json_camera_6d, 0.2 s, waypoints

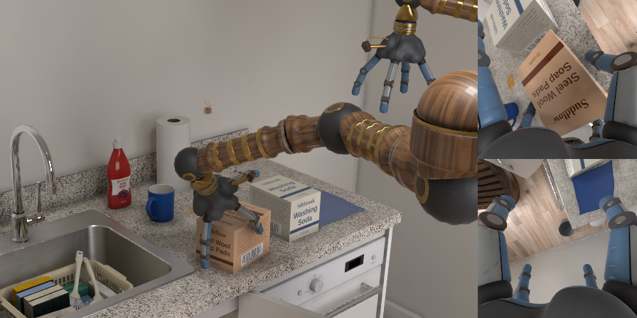R 427 -171 2101, -7 93 37, 42 -31 85, 195, tips 0 -110 179, 109 0 179, 0 109 179, -109 0 179. L -15 166 2054, 35 55 76, 81 22 -54, 138, tips 0 81 179, 145 0 158, 0 -77 179, -144 0 158. Camera 1896, 3 -94 -35
{"right": {"position": [0.427, -0.171, 2.101], "rotation": [-0.904, -0.211, 0.372, 0.422, -0.308, 0.853], "gripper": 0.195, "thumb": [0.000, -0.110, 0.179], "index": [0.109, 0.000, 0.179], "middle": [0.000, 0.109, 0.179], "ring": [-0.109, 0.000, 0.179]}, "left": {"position": [-0.015, 0.166, 2.054], "rotation": [0.463, -0.808, 0.365, 0.812, 0.222, -0.539], "gripper": 0.138, "thumb": [0.000, 0.081, 0.179], "index": [0.145, 0.000, 0.158], "middle": [0.000, -0.077, 0.179], "ring": [-0.144, 0.000, 0.158]}}

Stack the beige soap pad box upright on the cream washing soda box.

{"right": {"position": [0.426, -0.171, 2.101], "rotation": [-0.904, -0.211, 0.371, 0.422, -0.309, 0.852], "gripper": 0.195, "thumb": [0.000, -0.110, 0.179], "index": [0.109, 0.000, 0.179], "middle": [0.000, 0.109, 0.179], "ring": [-0.109, 0.000, 0.179]}, "left": {"position": [-0.014, 0.168, 2.057], "rotation": [0.463, -0.809, 0.363, 0.814, 0.225, -0.536], "gripper": 0.141, "thumb": [0.000, 0.080, 0.179], "index": [0.146, 0.000, 0.158], "middle": [0.000, -0.078, 0.179], "ring": [-0.146, 0.000, 0.157]}}
